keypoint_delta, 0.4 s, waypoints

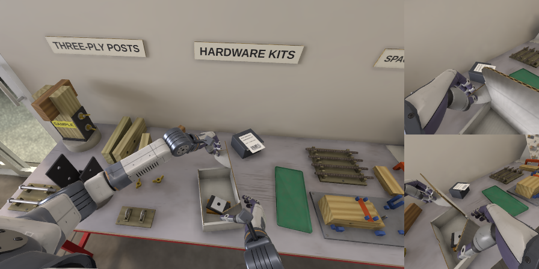R 110 609 252, -51 68 53, 78 10 62, 93, tips 15 -7 124, 21 100 125, 4 101 125, -12 100 122, -28 99 105. L 63 585 468, 49 87 -7, -34 11 -93, 0, tips 16 -40 124, 22 -53 125, 3 -53 126, -12 -45 120, -27 -50 110. Base. Head 17 46. Camera 759, 0 72 70, 100 0 0

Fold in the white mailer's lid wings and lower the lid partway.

R500503508504495512494497496t501508502i500496501m500497500r500496500l500497501 L498501481507498514496501517t502475488i498516492m501509495r500498501l499499500 B500500500
